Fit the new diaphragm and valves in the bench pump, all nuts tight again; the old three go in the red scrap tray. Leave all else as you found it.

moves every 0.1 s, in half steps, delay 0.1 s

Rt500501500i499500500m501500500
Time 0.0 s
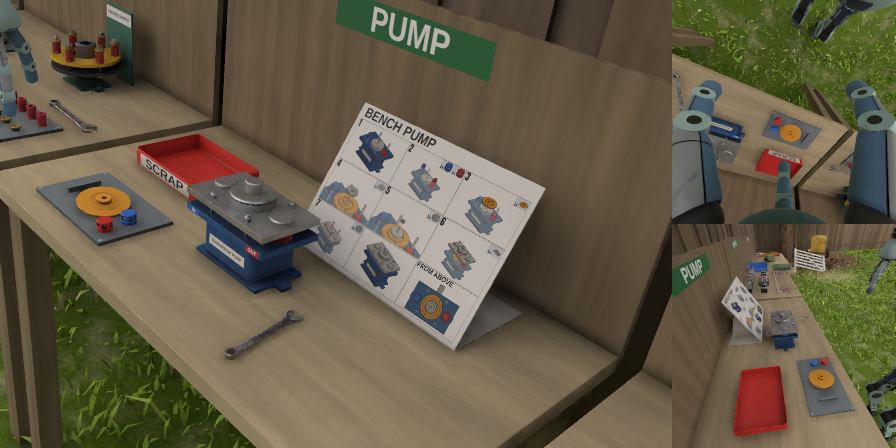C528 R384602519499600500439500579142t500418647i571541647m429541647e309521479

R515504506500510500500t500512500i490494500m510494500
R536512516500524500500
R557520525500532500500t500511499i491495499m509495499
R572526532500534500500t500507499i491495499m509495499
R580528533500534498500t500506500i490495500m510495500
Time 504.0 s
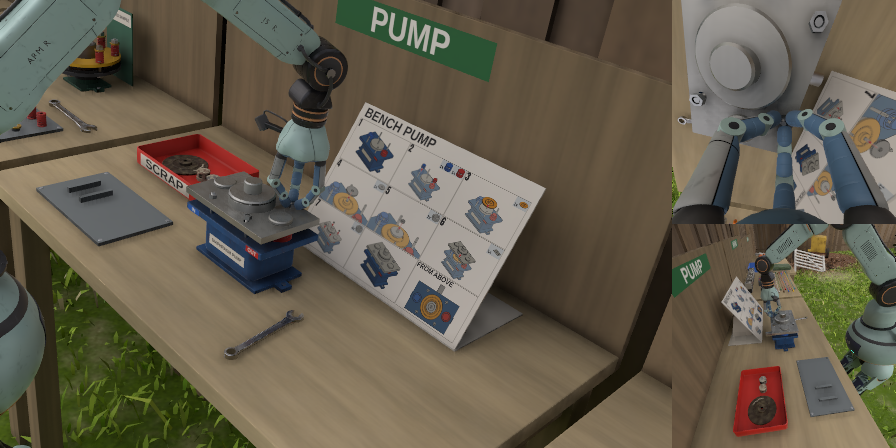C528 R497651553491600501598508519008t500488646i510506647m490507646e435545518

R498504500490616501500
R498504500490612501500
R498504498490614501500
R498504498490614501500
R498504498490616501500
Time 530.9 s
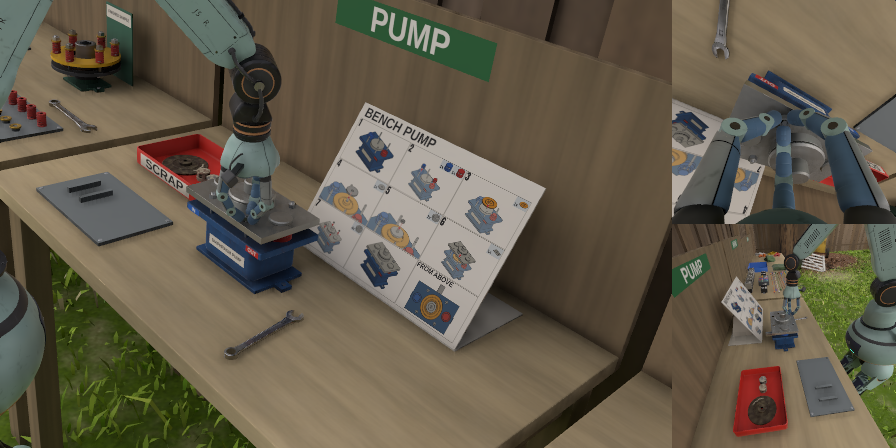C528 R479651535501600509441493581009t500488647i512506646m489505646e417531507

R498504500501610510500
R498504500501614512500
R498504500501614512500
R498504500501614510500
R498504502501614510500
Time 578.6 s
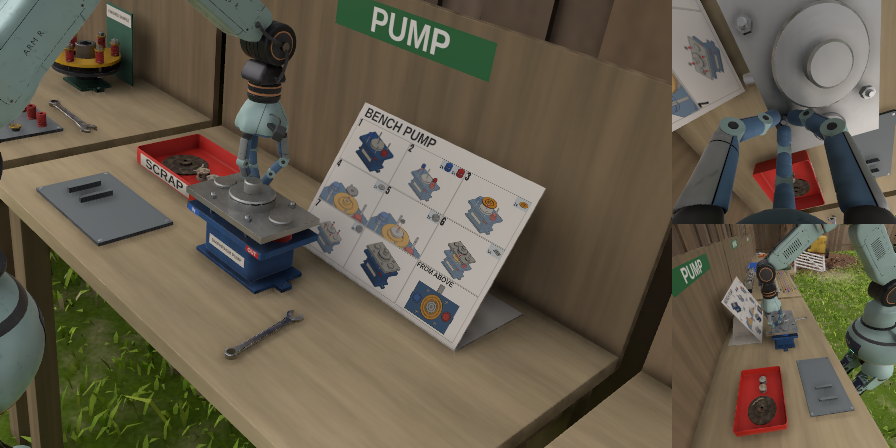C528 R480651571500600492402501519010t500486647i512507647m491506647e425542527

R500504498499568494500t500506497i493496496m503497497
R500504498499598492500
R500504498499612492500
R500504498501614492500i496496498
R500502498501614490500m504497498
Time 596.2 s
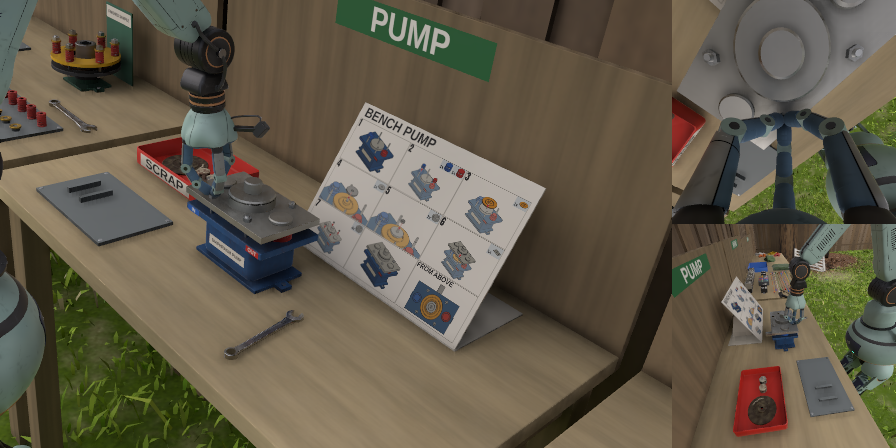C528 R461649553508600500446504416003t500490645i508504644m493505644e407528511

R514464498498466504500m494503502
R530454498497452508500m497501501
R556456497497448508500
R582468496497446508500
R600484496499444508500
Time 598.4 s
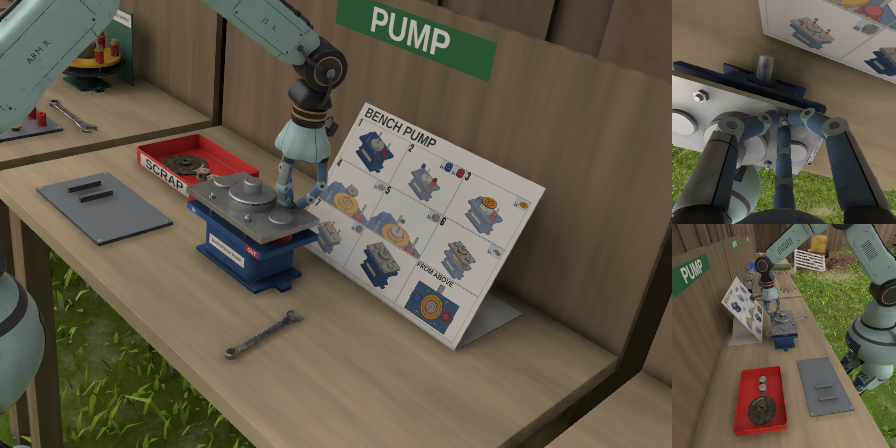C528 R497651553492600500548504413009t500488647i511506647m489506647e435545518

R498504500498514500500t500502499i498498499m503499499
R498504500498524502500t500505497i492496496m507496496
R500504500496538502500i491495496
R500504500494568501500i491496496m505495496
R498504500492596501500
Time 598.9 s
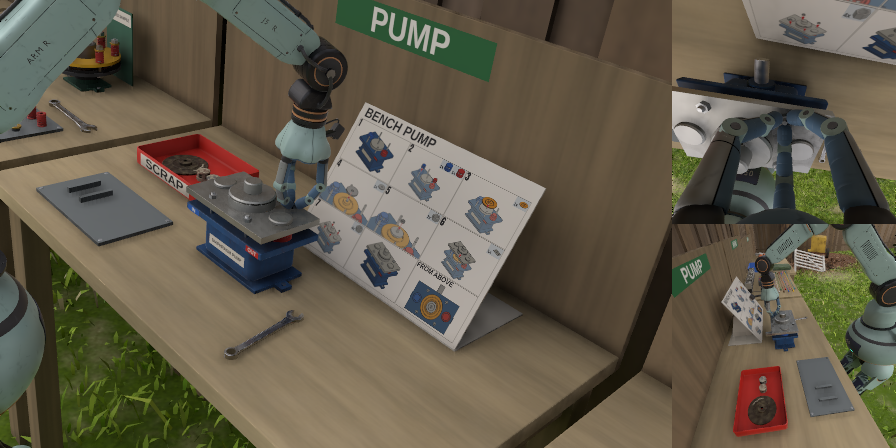C528 R497651553491600500518502402004t500490645i511505646m492506645e435545518

R498506500492610501500i492498497m502497499
R498506500490612501500i494498498m504497498
R498506500490614501500t500504498i493499497
R496506500492606501500t500505498i493499497m506496497
R498506500494568501500i491498496m506495496
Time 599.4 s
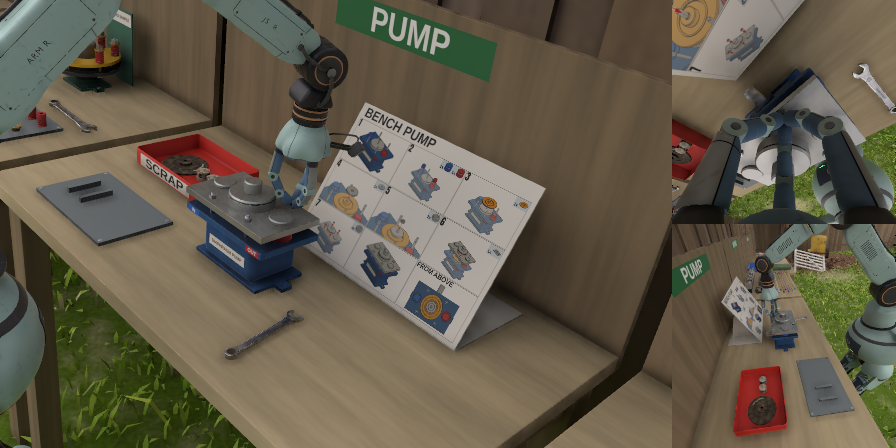C528 R497651553492600501426494433003t500491645i510501645m493506645e435545518

Rt500506497i489498495m507494495
R498506500498506500500t500506497i488498494m508493494
Ri487497494m509492494
hold
Rm509493494
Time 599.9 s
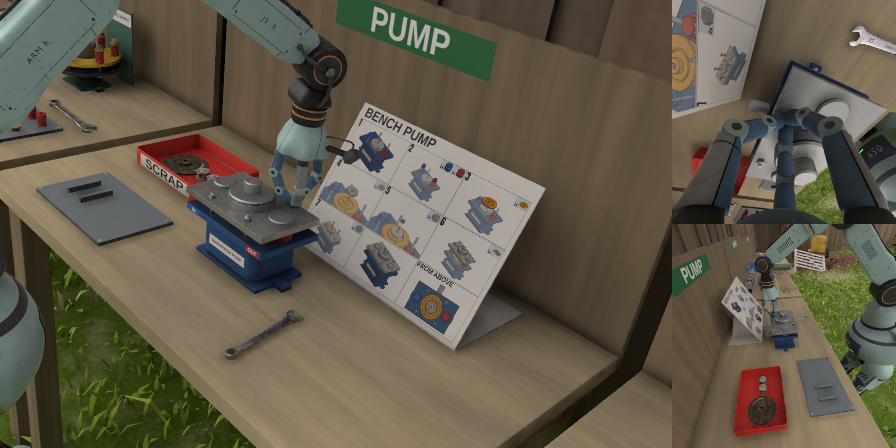C528 R497651553492600500419493441002t500492645i510501645m494506645e435545518

R498498500t500498499i495501497m501497497
R498488500500500502500t500483502i510510501m486506501
R498480500502494500500t500478502i520515502m476512502
R498474500502484498500t500475502i522515502m476513503
R498462500502466496500i515510501
R492450499501452494500
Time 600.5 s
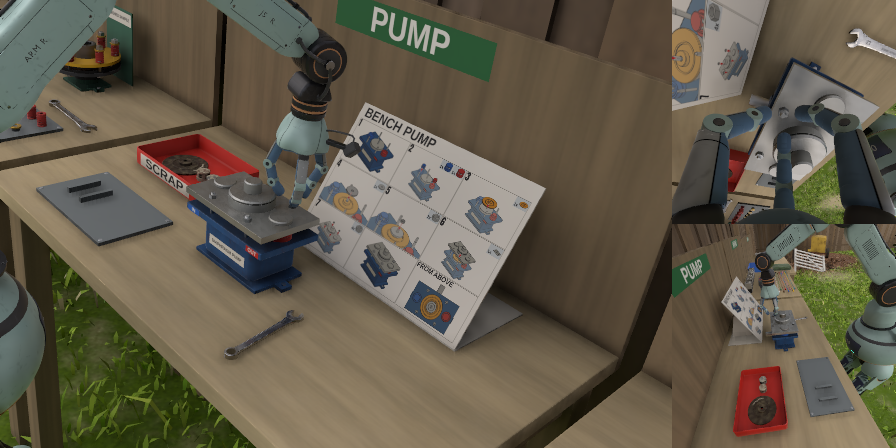C528 R497645553493600500428495431051t500466647i529516647m471517646e432542517

R471446495503446494500
R451450494503444494500
R443470495501444494500
R449492496499448494500
R469500498500468496500
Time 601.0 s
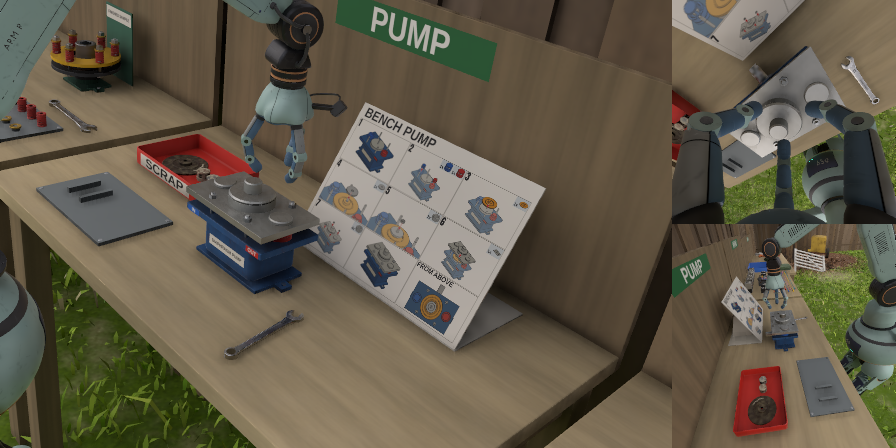C528 R487635551499600500467500406056t500464647i531518647m469518646e418533512

hold
hold
hold
R500474500t500488500i510506500m490506500
R498444498t500476500i521512500m479512500
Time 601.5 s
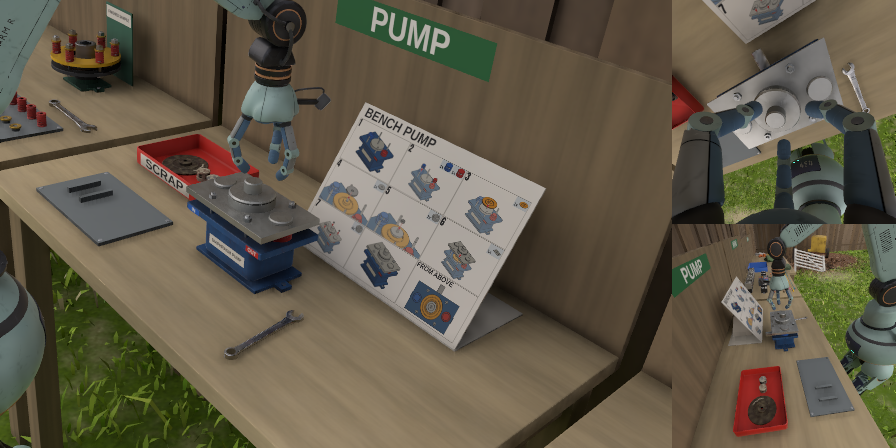C528 R484633551500600500475500403060t500462647i533519647m467519646e417532511

R489422493t500466500i530517500m470517500
R476414487t500466500i532518500m469518500
R457422477t500479500i522513499m478513499
R436436467t500490500
R421460459t500495499
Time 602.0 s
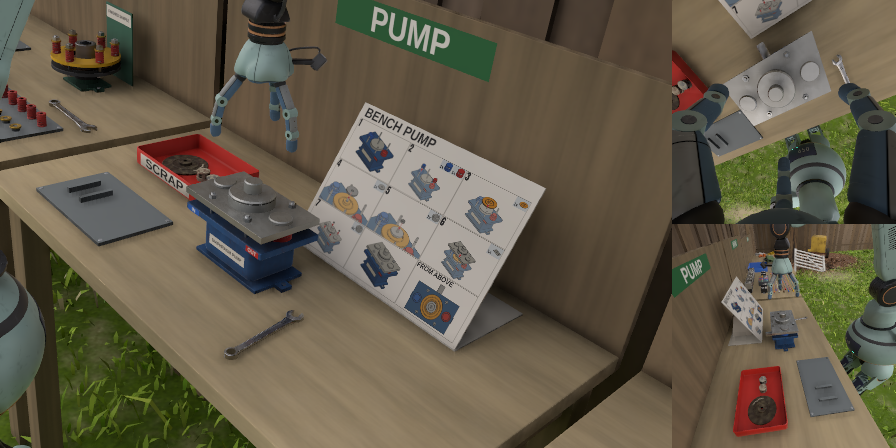C528 R478614547501600501475501403142t500421647i570540647m431540647e403525503

R414482454t500496499
R416494454498500502500t500498499
R418500456
R431502464
R449500474
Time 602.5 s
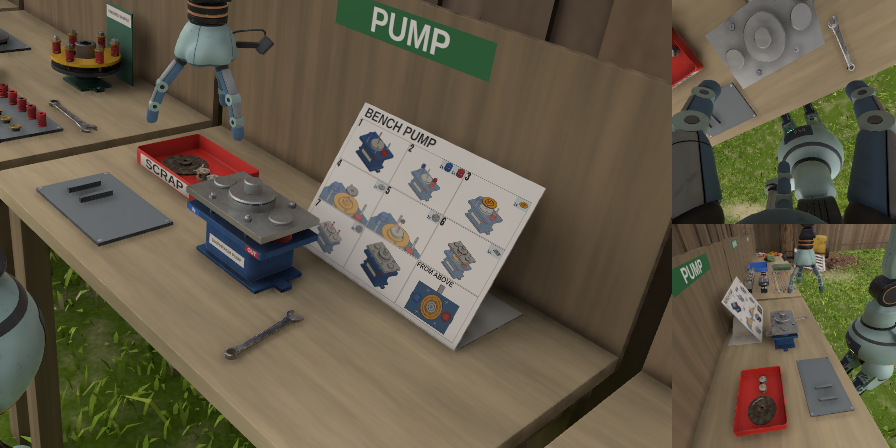C528 R455610535500600500475500403142t500418646i571541647m429541646e382521491

R474500487
hold
R500502500
hold
hold
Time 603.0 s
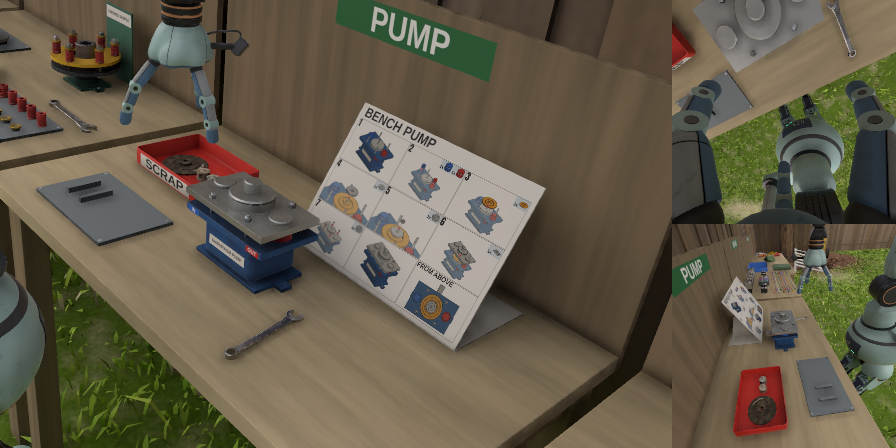C528 R450610533500600500475500403142t500418646i571541647m429541646e379521489

hold
hold
hold
hold
hold
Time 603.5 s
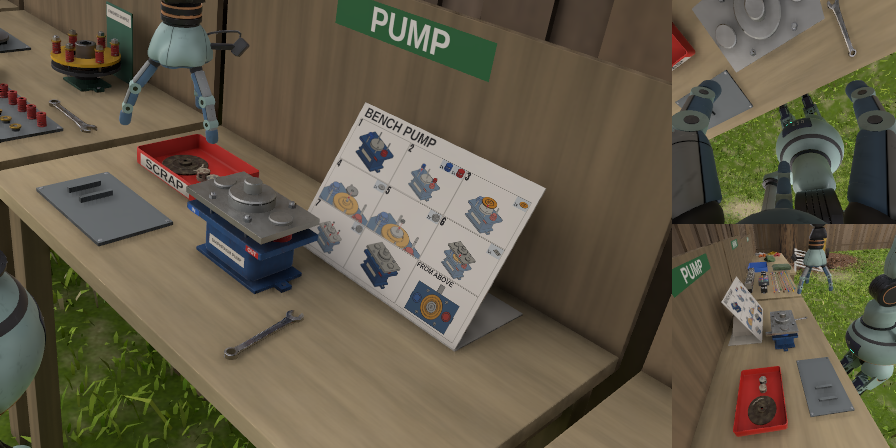C528 R450610533500600500475500403142t500418646i571541647m429541646e379521489

hold
hold
hold
hold
hold
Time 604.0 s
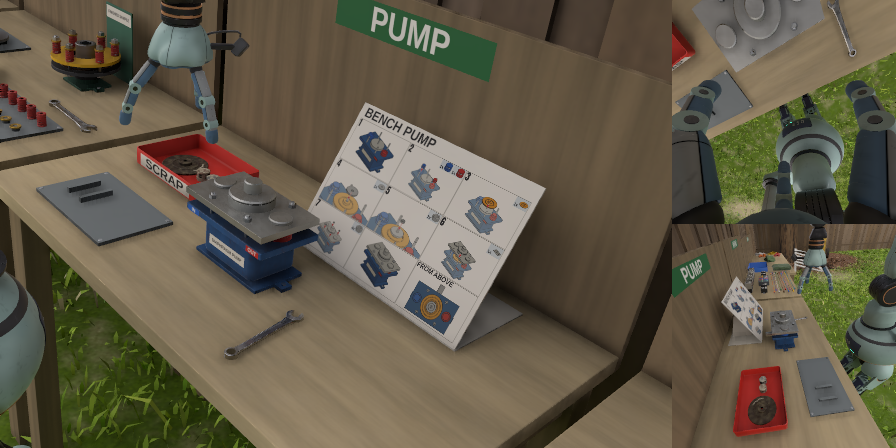C528 R450610533500600500475500403142t500418646i571541647m429541646e379521489

done
